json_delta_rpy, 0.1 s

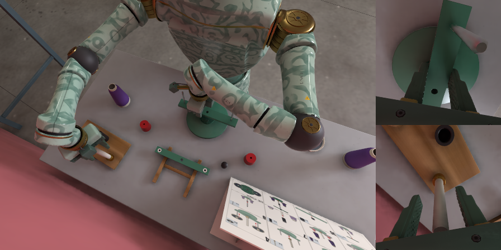R 687 -196 103, 0 2 -100, -90 43 0, 50. L 403 53 66, 0 0 -100, -100 2 0, 29. Base. Camera 701 192 748, -31 -22 -93, -41 91 -8

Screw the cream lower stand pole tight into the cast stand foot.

{"right": {"position": {"x": -0.6, "y": 0.0, "z": -1.9}}, "left": {"position": {"x": -0.5, "y": -0.1, "z": -0.7}, "grip": 0.00}}
